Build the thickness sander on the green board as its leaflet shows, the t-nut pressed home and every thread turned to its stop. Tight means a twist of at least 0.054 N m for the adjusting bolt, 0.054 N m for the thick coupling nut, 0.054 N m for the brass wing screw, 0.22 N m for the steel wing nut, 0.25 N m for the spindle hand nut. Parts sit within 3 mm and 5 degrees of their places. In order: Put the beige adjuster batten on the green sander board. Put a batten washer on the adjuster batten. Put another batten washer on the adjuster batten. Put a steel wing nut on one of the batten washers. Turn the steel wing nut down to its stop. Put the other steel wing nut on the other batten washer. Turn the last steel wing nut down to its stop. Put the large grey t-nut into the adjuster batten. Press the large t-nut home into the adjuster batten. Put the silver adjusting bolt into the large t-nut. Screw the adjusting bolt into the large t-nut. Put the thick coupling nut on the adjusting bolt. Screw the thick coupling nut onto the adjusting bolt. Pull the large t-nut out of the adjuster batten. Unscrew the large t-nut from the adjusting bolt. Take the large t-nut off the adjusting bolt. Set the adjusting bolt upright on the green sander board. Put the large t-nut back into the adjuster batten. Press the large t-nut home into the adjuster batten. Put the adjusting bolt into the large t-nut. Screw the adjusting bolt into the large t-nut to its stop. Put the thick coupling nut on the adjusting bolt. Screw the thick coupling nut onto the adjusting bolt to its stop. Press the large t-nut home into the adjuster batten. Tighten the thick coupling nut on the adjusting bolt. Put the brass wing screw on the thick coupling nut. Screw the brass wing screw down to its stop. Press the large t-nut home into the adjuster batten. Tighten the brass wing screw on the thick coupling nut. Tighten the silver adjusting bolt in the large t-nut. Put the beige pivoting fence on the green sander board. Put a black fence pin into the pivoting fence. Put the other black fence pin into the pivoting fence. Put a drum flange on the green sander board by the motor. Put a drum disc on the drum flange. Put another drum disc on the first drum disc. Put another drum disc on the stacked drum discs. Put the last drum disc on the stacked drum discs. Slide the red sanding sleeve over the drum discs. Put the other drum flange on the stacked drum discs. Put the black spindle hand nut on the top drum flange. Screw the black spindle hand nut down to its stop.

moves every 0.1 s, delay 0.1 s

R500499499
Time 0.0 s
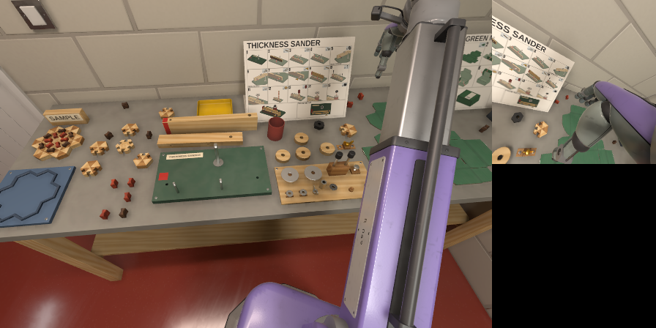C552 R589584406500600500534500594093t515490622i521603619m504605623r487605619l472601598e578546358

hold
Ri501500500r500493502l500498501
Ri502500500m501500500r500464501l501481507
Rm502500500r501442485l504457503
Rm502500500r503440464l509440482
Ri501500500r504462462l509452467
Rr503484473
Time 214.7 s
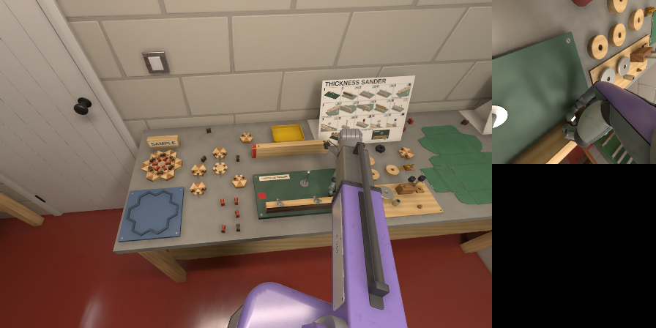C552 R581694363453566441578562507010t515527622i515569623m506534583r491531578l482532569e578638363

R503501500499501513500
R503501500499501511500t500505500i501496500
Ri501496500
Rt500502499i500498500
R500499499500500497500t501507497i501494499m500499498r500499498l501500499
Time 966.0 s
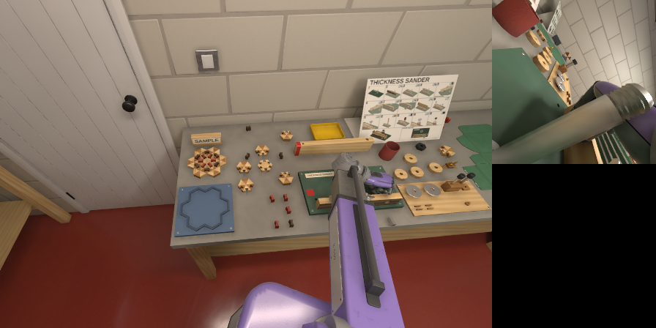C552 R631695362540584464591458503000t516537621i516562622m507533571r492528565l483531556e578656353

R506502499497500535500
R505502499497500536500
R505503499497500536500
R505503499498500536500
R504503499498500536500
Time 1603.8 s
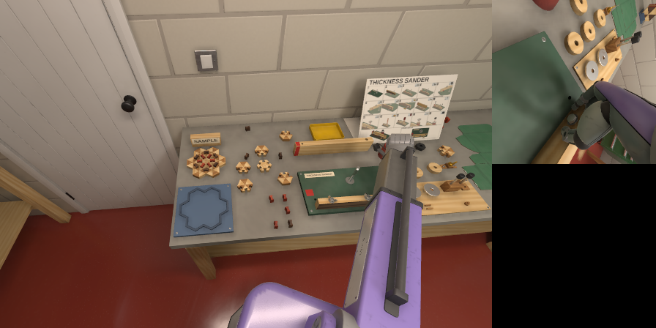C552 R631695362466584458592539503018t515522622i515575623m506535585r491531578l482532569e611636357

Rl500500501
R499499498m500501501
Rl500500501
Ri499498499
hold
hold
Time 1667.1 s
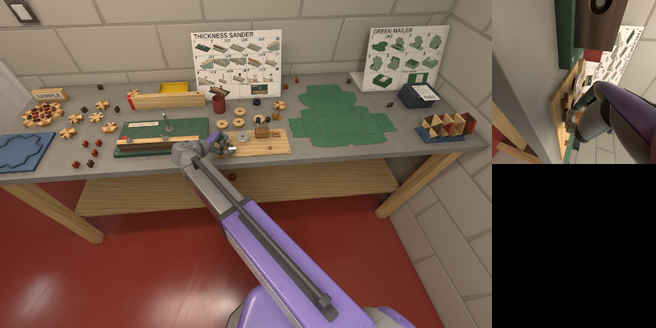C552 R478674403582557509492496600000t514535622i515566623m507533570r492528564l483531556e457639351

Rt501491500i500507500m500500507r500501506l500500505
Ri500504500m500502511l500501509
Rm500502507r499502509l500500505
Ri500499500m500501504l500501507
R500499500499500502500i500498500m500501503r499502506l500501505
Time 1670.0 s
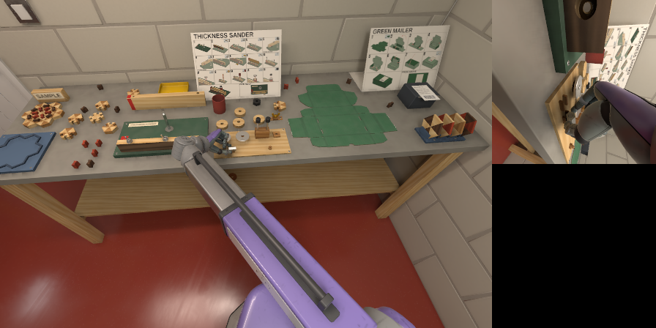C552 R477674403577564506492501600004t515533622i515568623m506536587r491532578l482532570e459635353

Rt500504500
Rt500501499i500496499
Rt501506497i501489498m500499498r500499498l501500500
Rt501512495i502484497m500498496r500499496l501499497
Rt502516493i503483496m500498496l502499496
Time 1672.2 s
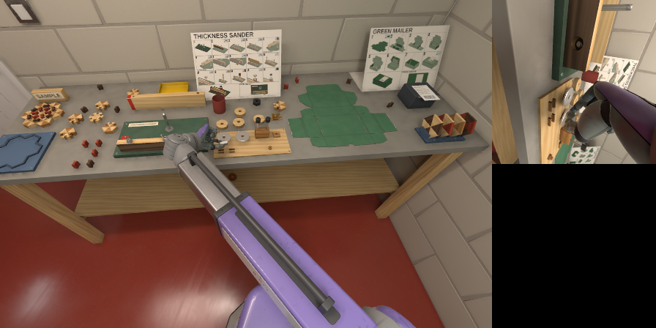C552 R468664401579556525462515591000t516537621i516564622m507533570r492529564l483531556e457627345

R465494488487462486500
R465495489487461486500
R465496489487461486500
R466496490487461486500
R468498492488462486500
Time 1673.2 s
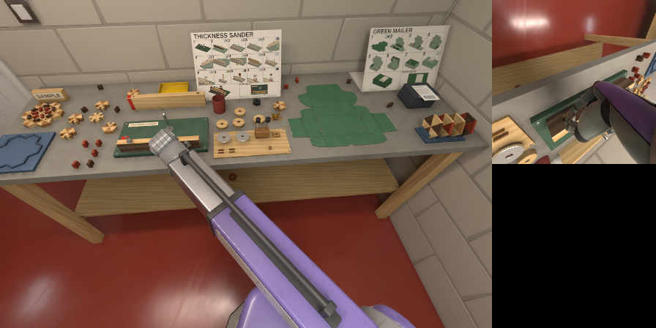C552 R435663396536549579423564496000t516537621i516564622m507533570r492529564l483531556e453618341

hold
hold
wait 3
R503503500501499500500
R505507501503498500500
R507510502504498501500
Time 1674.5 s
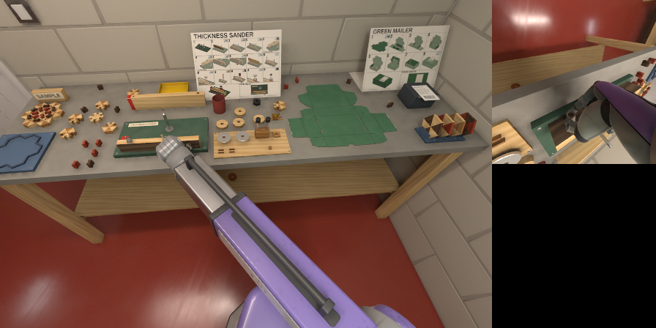C552 R437668398533546583423564494000t516537621i516564622m507533570r492529564l483531556e456624341

hold
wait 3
R501499501500499500500
hold
R501499502
R501499502
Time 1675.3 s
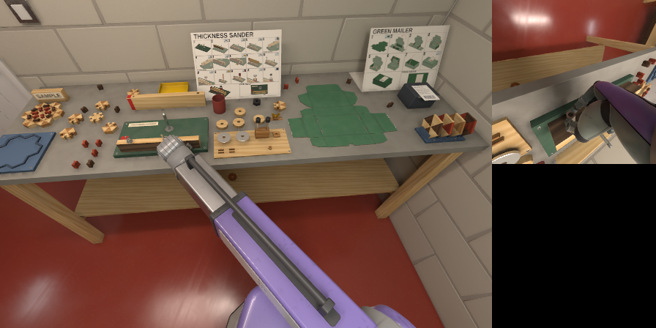C552 R437669399532546583424564494000t516537621i516564622m507533570r492529564l483531556e456624342

R500499503
hold
hold
R501499499
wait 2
R500499501
hold
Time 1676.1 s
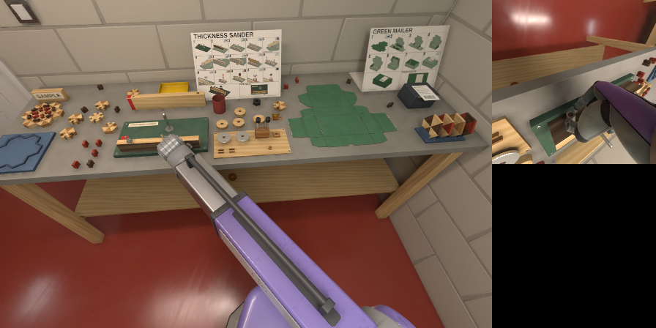C552 R437669399532546583424564494000t516537621i516564622m507533570r492529564l483531556e456624342

hold
R501499500
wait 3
R501499501
R501499502
Rt503514494
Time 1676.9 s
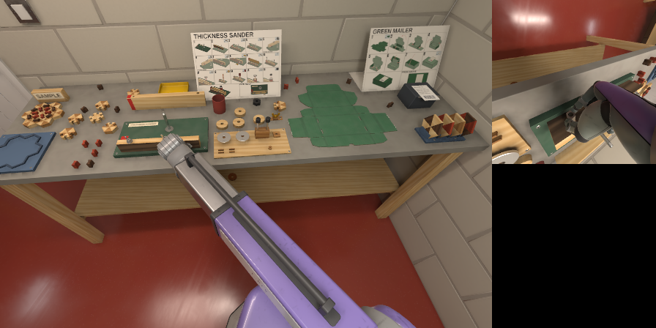C552 R436669400532546583424564494000t516537621i516564622m507533570r492529564l483531556e456624343

hold
hold
hold
hold
R500499500
hold
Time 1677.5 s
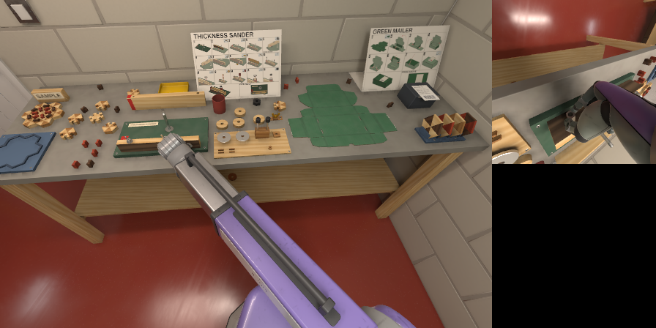C552 R436669401532546583424564494000t517537621i516564622m507533570r492529564l483531556e456624344

hold
hold
hold
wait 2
Rt500511496i501487497
R501499501t500509497i501488497
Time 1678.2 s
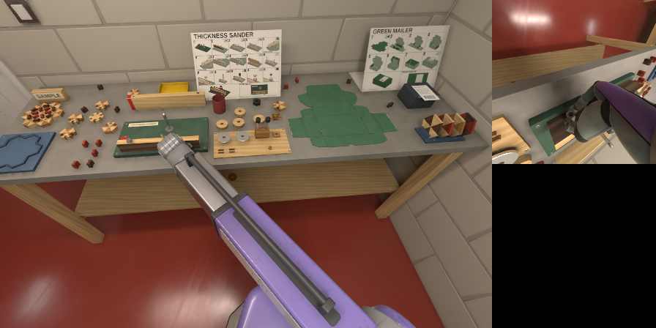C552 R436669401532546583424564494000t517537621i516564622m507533570r492529564l483531556e456624344

R501499501500500501500t500508498i501490498
R501499501500500503500t500507498i501491498
R502498500499500510500i501492498
R503498500498500517500t500508497i501493499
R504498500498500521500
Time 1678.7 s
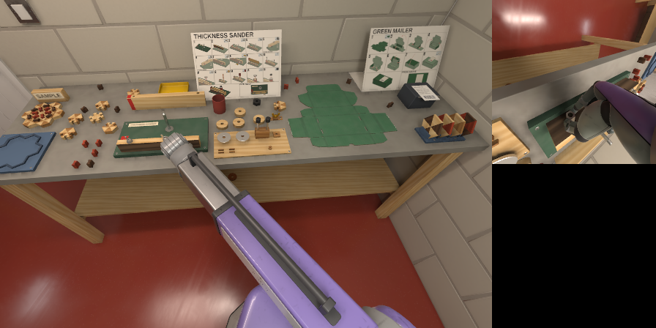C552 R436669401528549582418557493000t517536622i516563622m507533570r492529564l483531556e458624344

R504499500498499523500
R503500499498499523500t500507498
R504499499499500522500i500493499
R503499500499500515500i500494499
Rt500508497
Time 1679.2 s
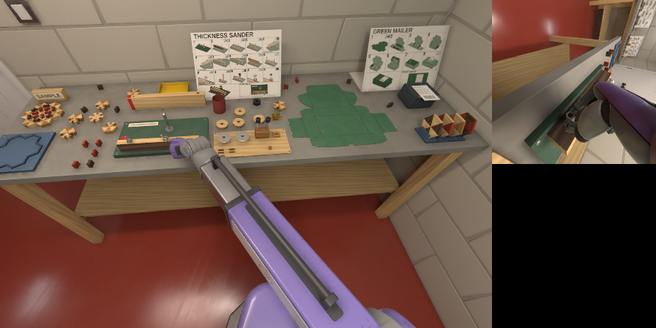C552 R437669401507558581403523492000t516535622i516563622m507533570r492529564l483531556e472627344

hold
R501499499
hold
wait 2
R501499498
R501499497
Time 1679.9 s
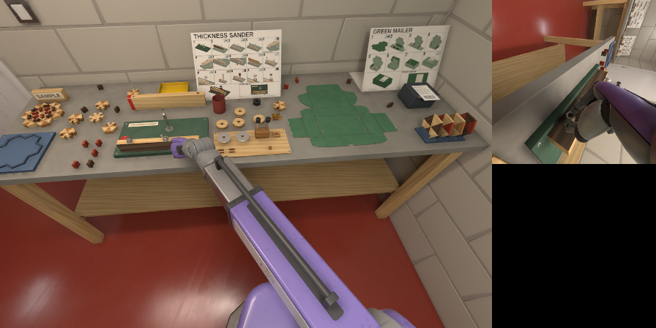C552 R437669401505559581403521491000t516536622i516563622m507533570r492529564l483531556e474628344

R501499497
R501499498
hold
hold
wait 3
R499499499501500487500
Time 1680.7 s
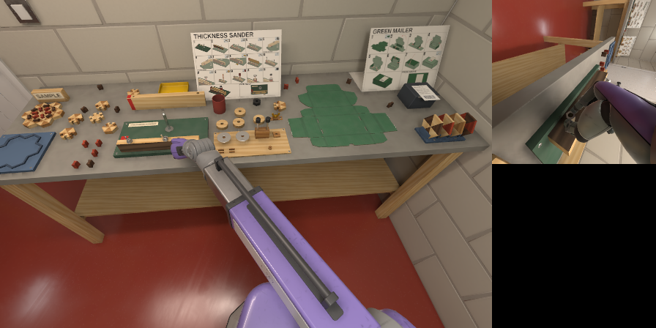C552 R437669400505559581403521491000t516536622i516563622m507533570r492529564l483531556e475628343

R497499500503500473500
R496499500503500465500
R497498501503501467500
R498498500502501478500
hold
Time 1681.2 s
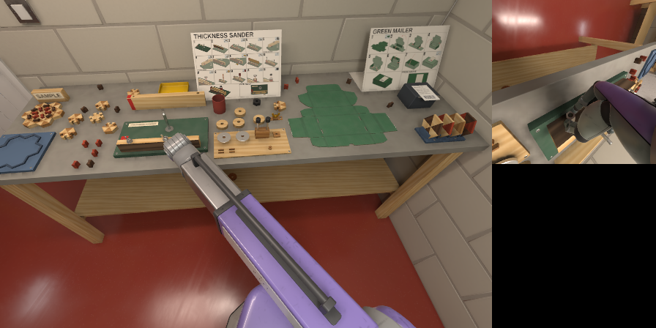C552 R436669400529548583421561493000t516536622i516563622m507533570r492529564l483531556e460624344

R501498499t499507497
hold
hold
R500499501
R500499502
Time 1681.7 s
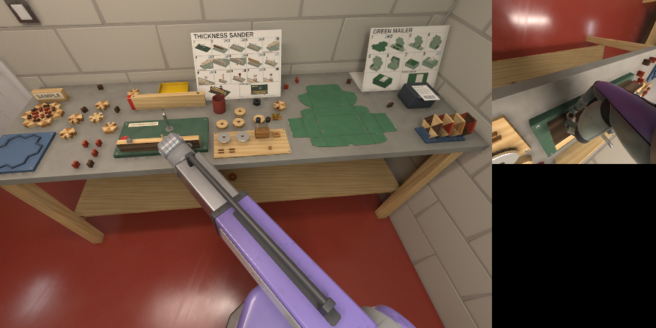C552 R436669400531547583423564493000t515535621i516563622m507533570r492529564l483531556e456624344

hold
hold
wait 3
R501499501
hold
Rt502507498
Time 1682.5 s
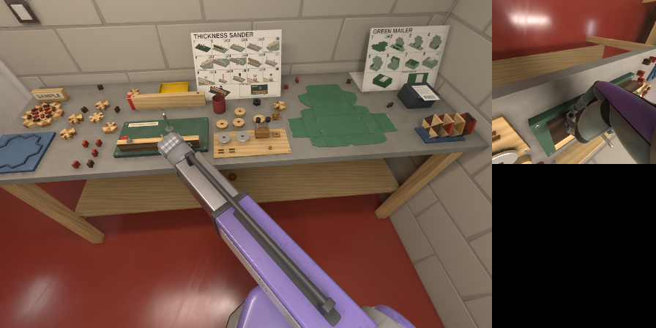C552 R436669401531547583423564493000t515536621i516563622m507533570r492529564l483531556e456624344

hold
hold
hold
hold
R501499500
R500499501
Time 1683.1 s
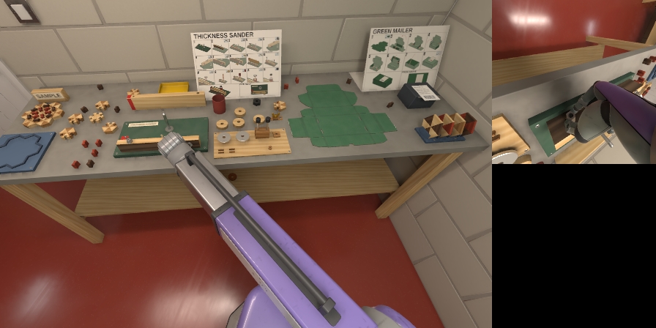C552 R436669401531547583423564493000t515535622i516563622m507533570r492529564l483531556e456624344

hold
hold
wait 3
R501499501
hold
hold
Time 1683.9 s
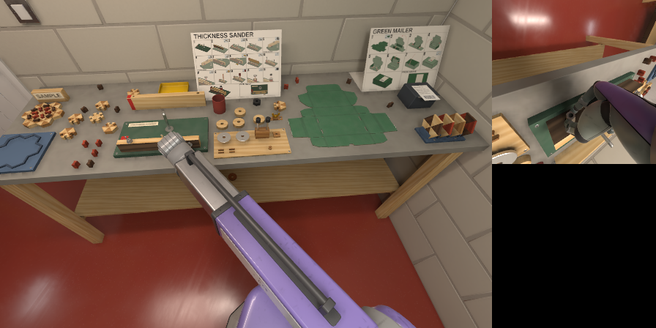C552 R436669402531547583423564493000t516535622i516563622m507533570r492529564l483531556e456624345

hold
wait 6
R501499499500500503500
R502498499500500509500
R503498500499500515500
R504498500498500519500
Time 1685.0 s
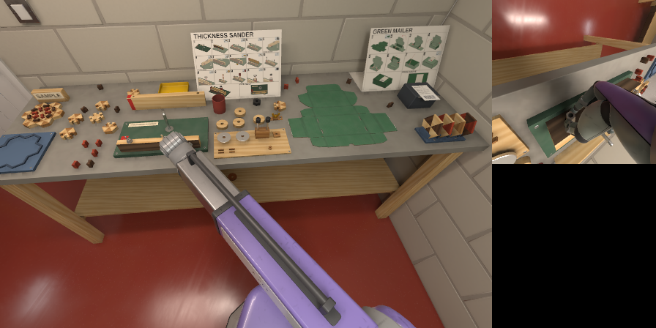C552 R436669402529548583420560493000t516535622i516563622m507533570r492529564l483531556e458624345

R503498500498500522500
R503499499499500522500
R504499499499500521500
R503499500499500513500
hold
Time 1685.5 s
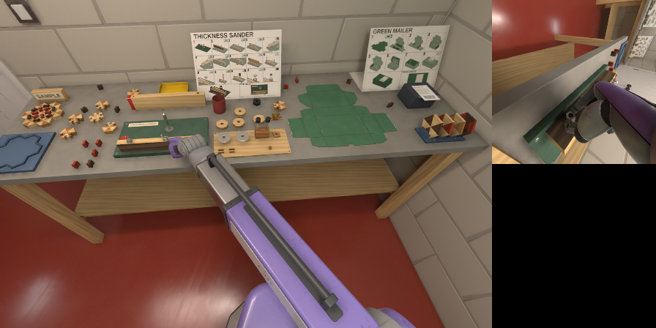C552 R436669402511557581405529492000t516535622i516563622m507533570r492529564l483531556e471627345

R501499500500499501500
hold
R501499499
hold
hold
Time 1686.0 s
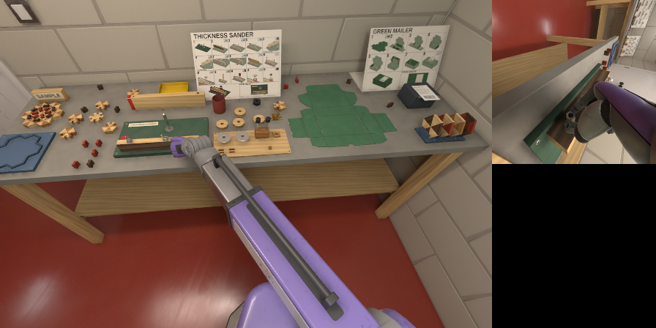C552 R437669402507558581403524491000t516535622i516563622m507533570r492529564l483531556e473628345

R501499498
R501499497
R501499497
R501499498
hold
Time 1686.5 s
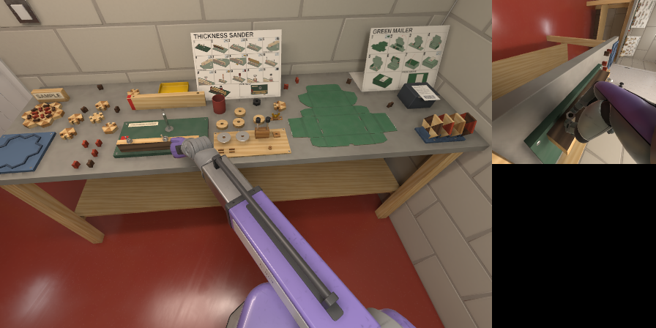C552 R437669401507558581403524491000t516535622i516563622m507533570r492529564l483531556e473628344

hold
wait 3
Rt500512496i501489498m500500501r500500499l501500502
Rt501516493i502485496l501500501
hold
Rt502519493i503483495
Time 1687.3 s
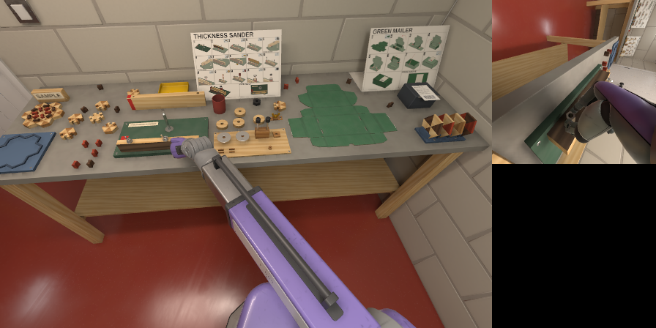C552 R437669401507558581403524491000t515536622i516563622m507533570r492529564l483531556e473628344

Rm500500499
hold
hold
R501499497
R501499495
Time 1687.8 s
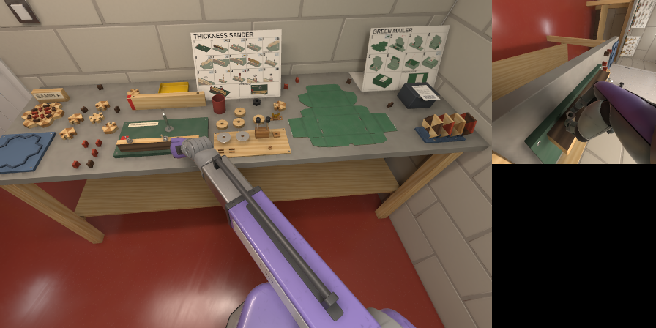C552 R437669401507558581403524491000t515537622i516563622m507533570r492529564l483531556e473628344

R501499493
R501498492
R501497491
R501495491500500499500
R497492493499501491500
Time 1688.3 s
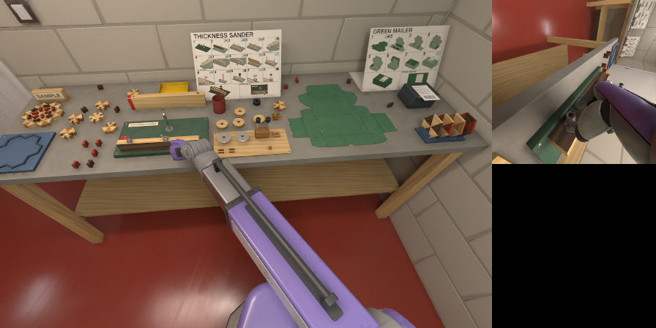C552 R437669398507558581403524491000t515537622i516563622m507533570r492529564l483531556e474627341

R494489495498501482500
R492486497498502479500
R494487498498502483500
R497491499499501490500
hold
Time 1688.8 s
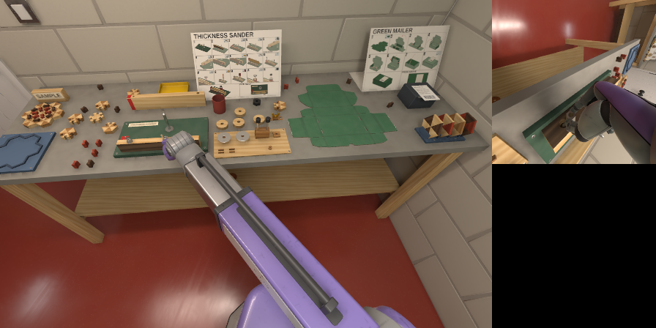C552 R435664396523557579412547492000t515537622i516563622m507533570r492529564l483531556e462619341

hold
R501499500
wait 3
R501497498
R502494496499501501500
R509490494496506505500
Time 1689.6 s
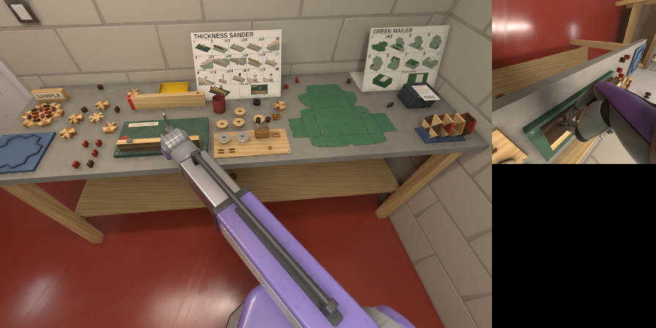C552 R435663395525556579414550492000t515537622i516563622m507533570r492529564l483531556e461618341

R517489495493512510500t503517493i502482495
R525492499489519516500
R527496503487523520500
R530498506485525523500
R530499507485526523500
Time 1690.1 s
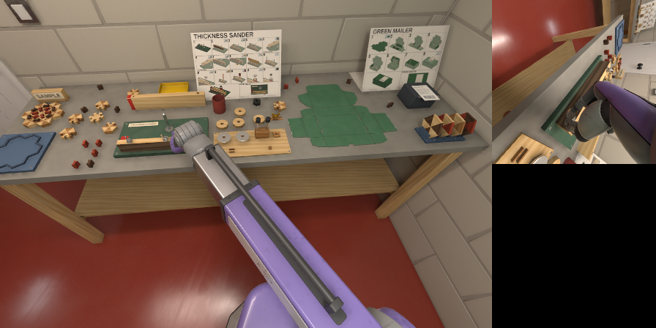C552 R444660394529575560405527511000t516537622i516563622m507533570r492529564l483531556e470614342

R532500507485526523500
R533501507484526523500
R535502508484526523500
R535503508485526523500
R535503508485526522500
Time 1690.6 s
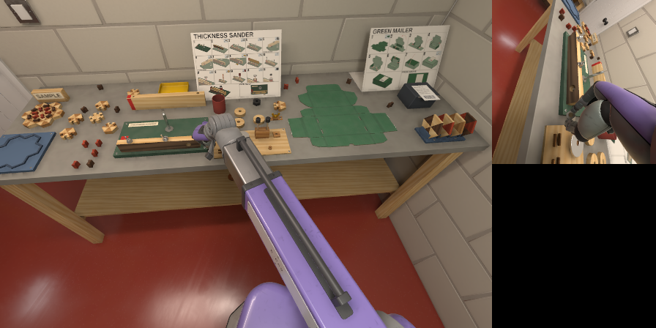C552 R460662397513596526414498551000t516537622i516563622m507533570r492529564l483531556e488613349

R535503507485525522500
R535504508485526523500
R534505507486526523500
R534505507485526522500
R534505506485525522500
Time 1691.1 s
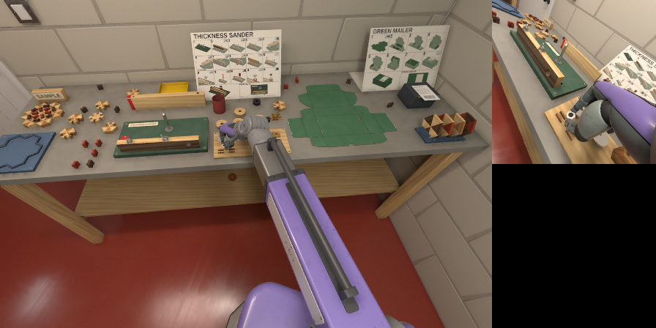C552 R476664400479598502449488585000t516537622i516563622m507533570r492529564l483531556e509618353

R532507505485525522500
R530509504486525521500
R525510504489519516500
R520511503493512511500
R511507501497506505500
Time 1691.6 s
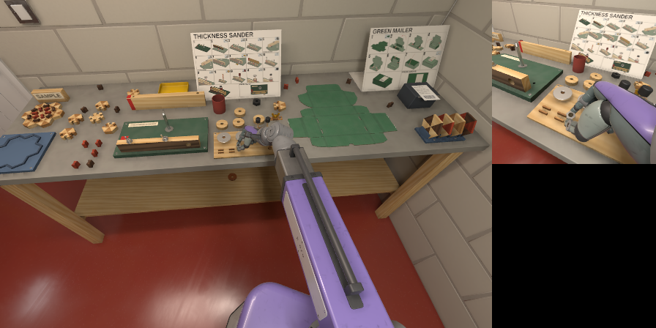C552 R489669402446584495488499599000t516537622i516563622m507533570r492529564l483531556e525626353

hold
hold
hold
hold
hold
R502501499501500503500
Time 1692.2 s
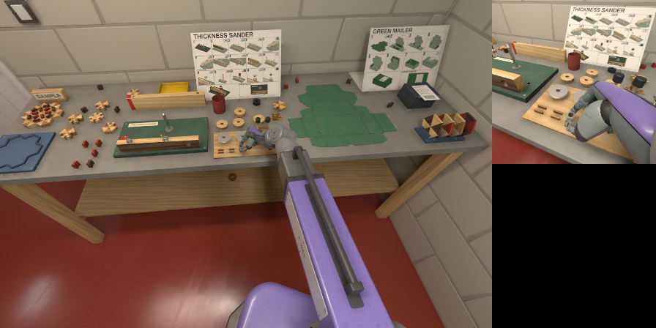C552 R491670403444583495491500600000t516537622i516563622m507533570r492529564l483531556e528628352

R503504499501500504500
R502505499501500504500
R501503499
R501502499
hold
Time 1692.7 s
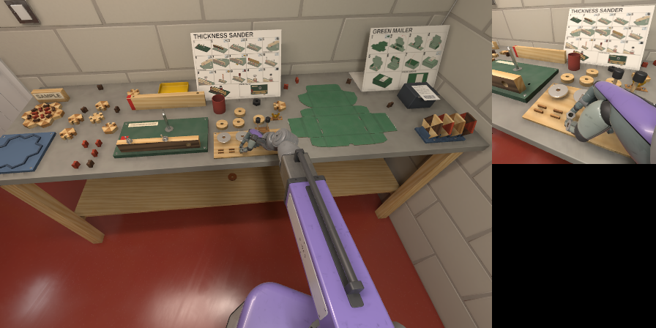C552 R491672402440580496491498600000t516537622i516563622m507533570r492529564l483531556e529631352

R501501500
hold
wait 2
Rt500509497i501491498r500500499
Rt499500500i500499500r500501500l500501500
Rt500499500i500501500r499500500l499500500
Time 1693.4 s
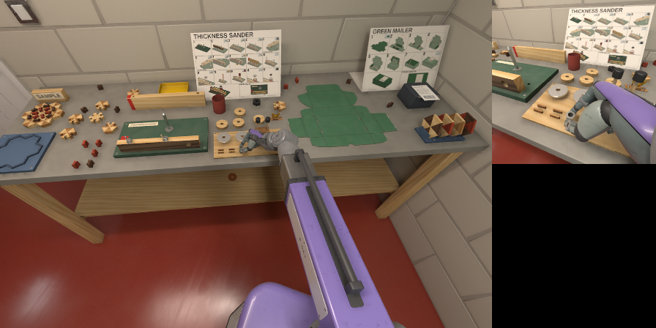C552 R491672403440580496491498600000t516536622i516563622m507533570r492529564l483531556e529631352

Rr500500499l500499500
Rt500500499i500501500r500499500l501500500
Rt500499500l501500500
Rt500495500i500505500m500500501r500500501l500500501
Rt500489500i500508500m500502505r500501506l500500506
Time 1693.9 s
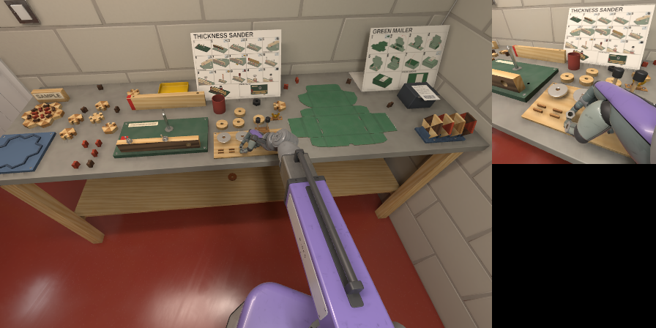C552 R491672403440580496491498600000t516534622i515566623m507533570r492528565l483531556e529632352

Rt499491500m500501510l500499508
Ri500503500m500500510l500500506
Ri499499500m499502509r499501503l500500506
Rr499501503l499502507
Ri500498500m500503504r499501503
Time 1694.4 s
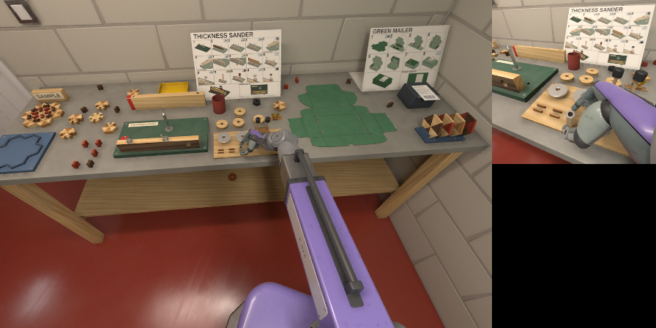C552 R491672403440580496491498600013t515525622i515572623m506534582r492530573l483531565e529631352

R499498499500500494500m500501503r500501503l500502505
R498496498501500482500r500501503l500501502
R495495498502500469500m500500502l501500502
R493495498504500458500
R492496499504500451500
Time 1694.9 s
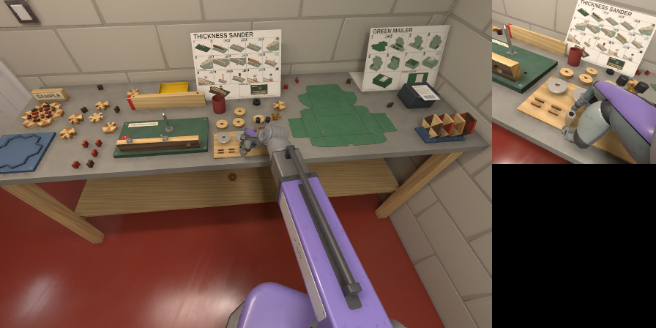C552 R491672402465594497491500600014t515524622i515571623m506536586r491532578l482532570e522626352

R492496499505500448500
R492498499505501449500
R492500499505501452500
R493501499504501457500
R495501499503500464500
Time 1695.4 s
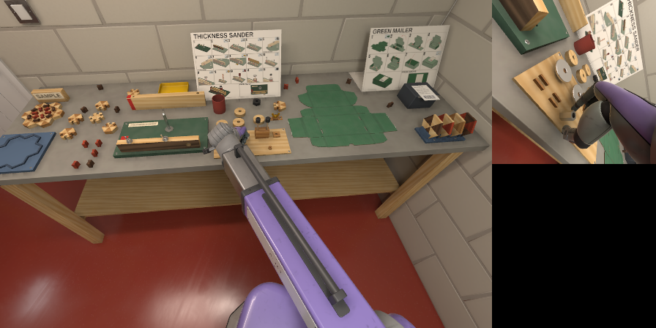C552 R490672402547588504492500600014t515524622i515571623m507536587r491532578l482532570e487623351

R497502499502500475500
R499501499
hold
hold
hold
hold
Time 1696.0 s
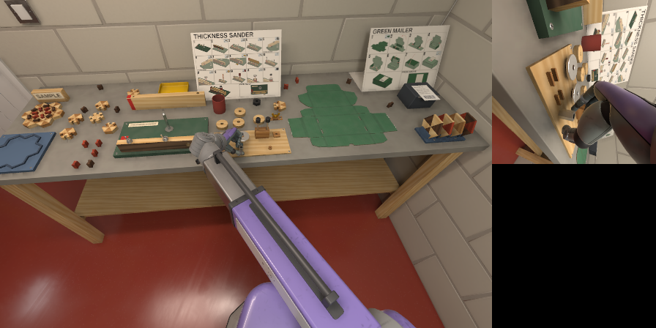C552 R490672402570571506492500600014t515524622i515571623m507536587r491532578l482532570e473631351

R500501500500500499500
R500502501
R500502500
R500502500500501500500
hold
hold
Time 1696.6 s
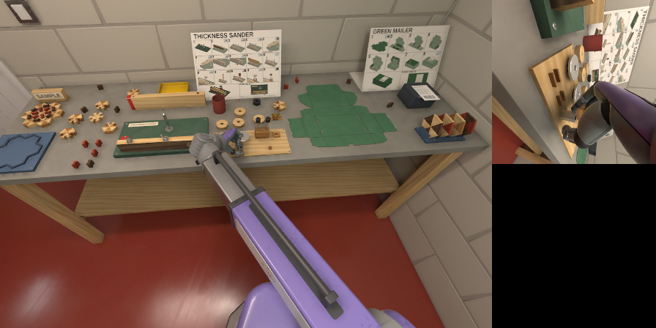C552 R489673403571571506492500600014t515524622i515571623m507536587r491532578l482532570e472632351

R501499499
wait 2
Rt500503500
Rt500505500i500498500
hold
Rt500504500
Rt500504500i500498500
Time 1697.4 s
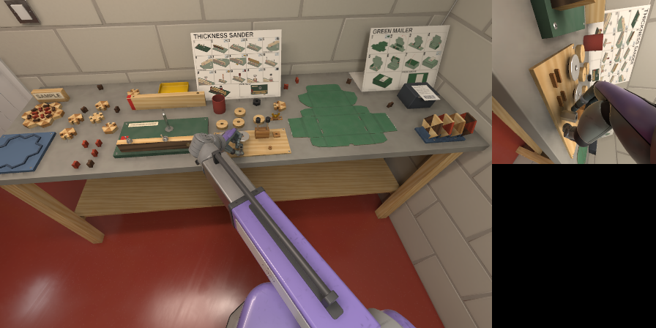C552 R489673403571571505493500600009t515528622i515569623m507536587r491532578l482532570e472632351

Rt500504500
Rt500504500i500498500
Rt500504500i500498500
Rt500504500i500498500
Rt499504500i500497500
